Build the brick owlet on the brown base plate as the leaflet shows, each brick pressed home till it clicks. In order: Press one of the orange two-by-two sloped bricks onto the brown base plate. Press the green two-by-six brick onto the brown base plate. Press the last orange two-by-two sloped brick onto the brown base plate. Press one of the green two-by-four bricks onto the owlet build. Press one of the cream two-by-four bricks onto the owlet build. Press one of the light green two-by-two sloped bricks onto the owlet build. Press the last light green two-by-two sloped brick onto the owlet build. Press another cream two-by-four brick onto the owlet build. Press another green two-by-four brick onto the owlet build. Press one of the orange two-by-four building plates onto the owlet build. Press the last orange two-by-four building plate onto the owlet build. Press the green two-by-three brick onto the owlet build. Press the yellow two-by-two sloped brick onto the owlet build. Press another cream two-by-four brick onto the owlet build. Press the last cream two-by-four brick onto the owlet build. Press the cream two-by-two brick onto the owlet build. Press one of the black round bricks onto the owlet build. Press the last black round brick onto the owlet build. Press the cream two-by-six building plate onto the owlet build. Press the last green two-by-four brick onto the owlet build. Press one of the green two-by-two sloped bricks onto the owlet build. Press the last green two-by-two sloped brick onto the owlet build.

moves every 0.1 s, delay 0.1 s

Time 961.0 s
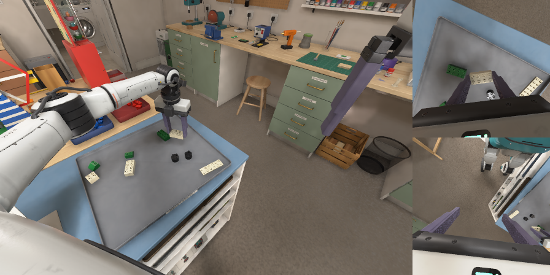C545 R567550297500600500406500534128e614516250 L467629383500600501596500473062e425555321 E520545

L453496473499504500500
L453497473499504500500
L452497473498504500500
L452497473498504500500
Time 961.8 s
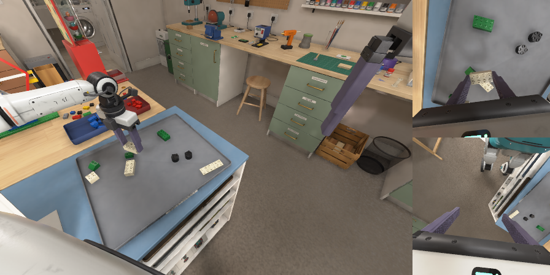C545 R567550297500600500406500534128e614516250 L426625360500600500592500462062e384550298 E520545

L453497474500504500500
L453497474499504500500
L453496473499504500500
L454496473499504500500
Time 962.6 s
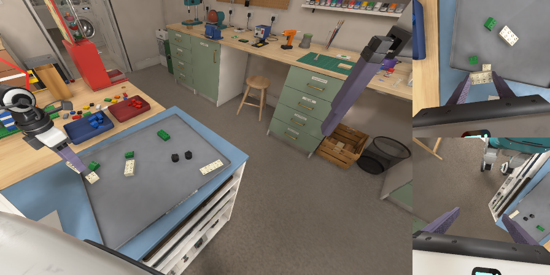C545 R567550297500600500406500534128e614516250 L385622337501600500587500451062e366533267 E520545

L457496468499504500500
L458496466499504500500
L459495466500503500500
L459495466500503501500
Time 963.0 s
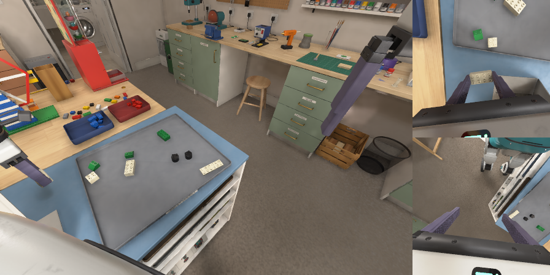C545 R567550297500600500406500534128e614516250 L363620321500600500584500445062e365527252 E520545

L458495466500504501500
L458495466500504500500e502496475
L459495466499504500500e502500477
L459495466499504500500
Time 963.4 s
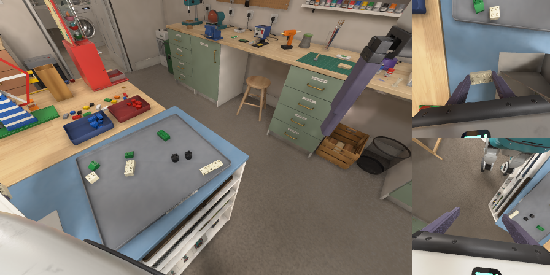C545 R567550297500600500406500534128e614516250 L345618306500600500580500440062e365522240 E520545

L459495466500504500500
L459496466500504501500
L459496466500504501500
L459497466499504500500e500509493
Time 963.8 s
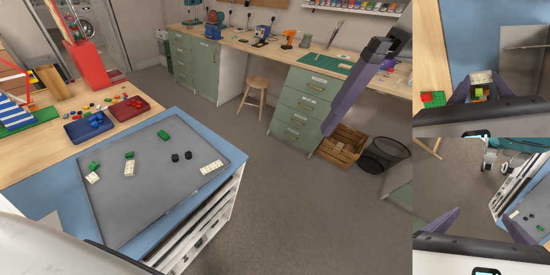C545 R567550297500600500406500534128e614516250 L327616291500600500576500435062e366523233 E520545

L458498466499503500500
L458498465500503501500
L459498466500504501500
L461499468499504501500
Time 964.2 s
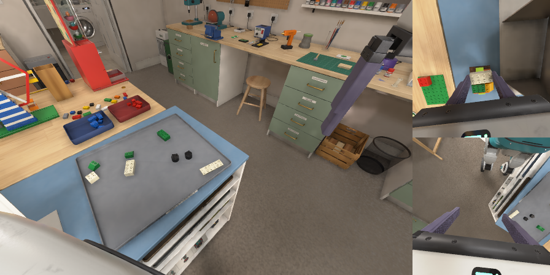C545 R567550297500600500406500534128e614516250 L308614275501600500573500432062e366527231 E520545

L465501472499504501500
L473504479
L482507486500502501500
L491506493
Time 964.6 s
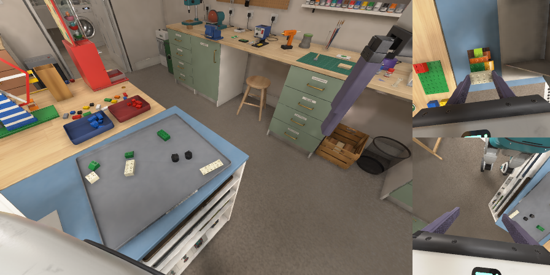C545 R567550297500600500406500534128e614516250 L295616264500600500570500428062e364534237 E520545

L497503498
hold
hold
hold
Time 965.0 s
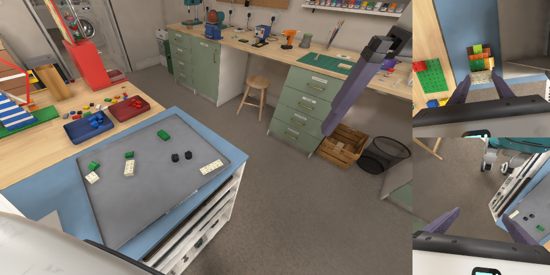C545 R567550297500600500406500534128e614516250 L294617263500600500569500428062e364536239 E520545

hold
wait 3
L500504500
L500507500500499500500
L500510501
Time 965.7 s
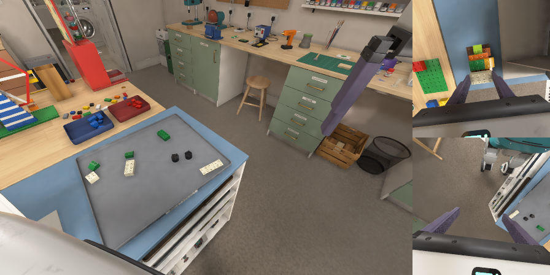C545 R567550297500600500406500534128e614516250 L294617263500600500569500428062e364536239 E520545

L500512501
L500510501
L500507500
L500504500
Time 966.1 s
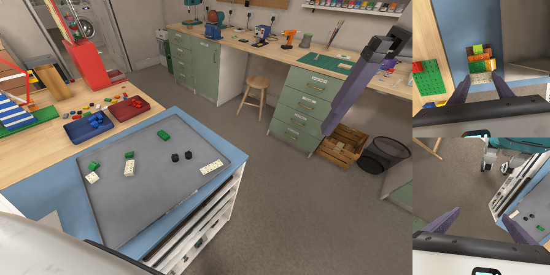C545 R567550297500600500406500534128e614516250 L294622263500600500570500428062e364539240 E520545

L500504500
L500504500
L500505500
L500507500
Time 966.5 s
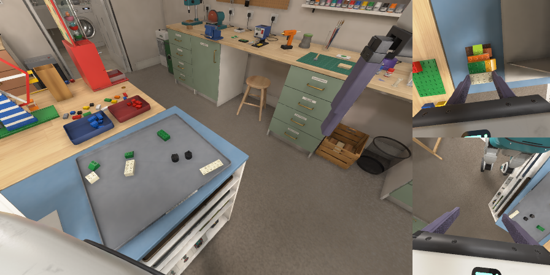C545 R567550297500600500406500534128e614516250 L293624263500600500570500428062e363540241 E520545

L500509500
hold
L500507500
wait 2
L500503500
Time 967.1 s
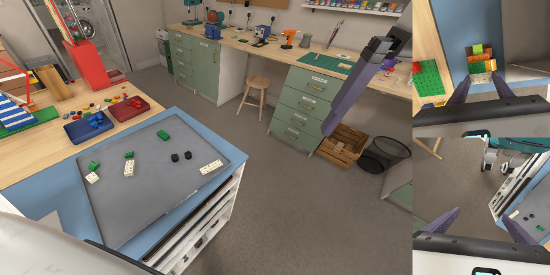C545 R566550297500600500406500534128e614516250 L293624263499600500570501428062e363541241 E520545

L500500500500500500514
L500500500500500500512
hold
hold
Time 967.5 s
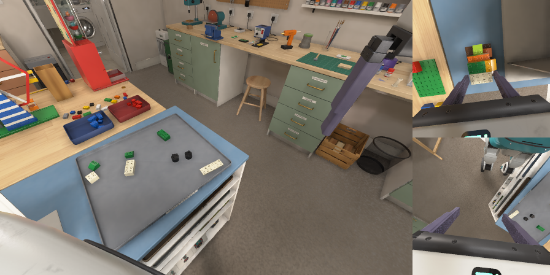C545 R567550297500600500406500534128e614516250 L294624263499600500570501428076e364540240 E520545

L500498500
L500493500
L502487500
L509480507500501499500
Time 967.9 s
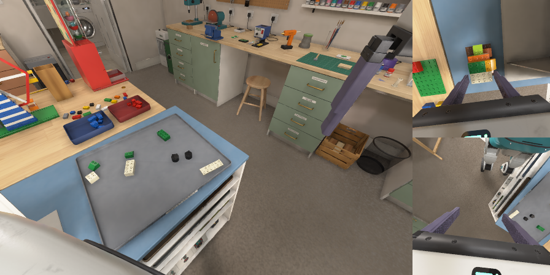C545 R567550297500600500406500534128e614516250 L294623263499600500570500428074e364539240 E520545

L518477515500503499500
L529485525500504500500e505478479
L538496532500505500503e505483482
L542503536500506500500e504487489
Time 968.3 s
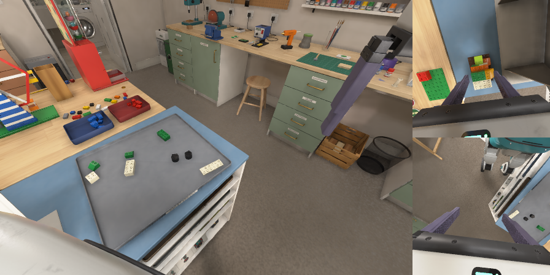C545 R567550297500600500406500534128e614516250 L303615272500600500566500425074e365530234 E520545

L543505536500506499500
L543505536501506499500
L542505536501506499500
L542506536500506499500
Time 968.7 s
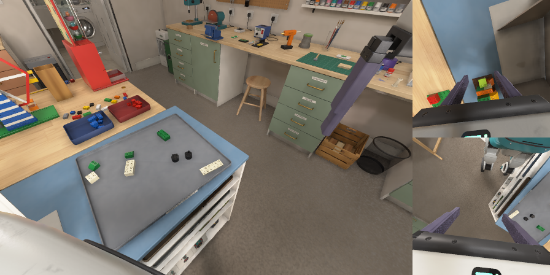C545 R567550297500600500406500534128e614516250 L322617287499600500559500419077e366525231 E520545

L542508536500506499500e498501512
L542509535500505499500e497504515
L542508535501505499500e497504518
L543508535501506500500e497504521
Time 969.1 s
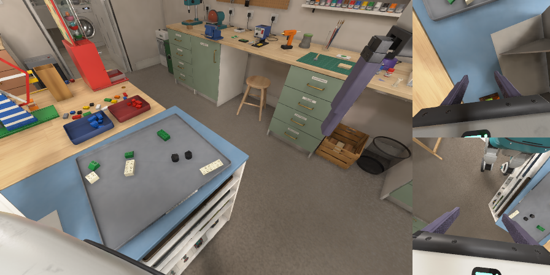C545 R567550297500600500406500534128e614516250 L338620301500600499553500415077e365524237 E520545

L544508533500506500500e498504522
L546507530500506499500e498507523
L548507526500506499500
L549506524500506500500
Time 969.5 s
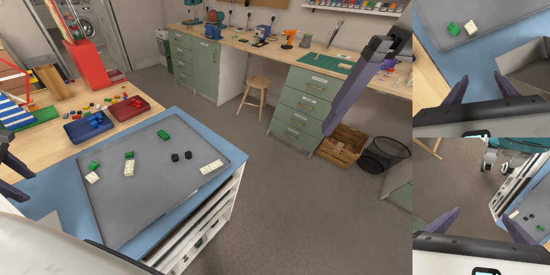C545 R567550297500600500406500534128e614516250 L358623315500600500545500411077e364526247 E520545

L550506523500506500500
L550506524500506499500
L549506524501506499500
L549506523501505500500
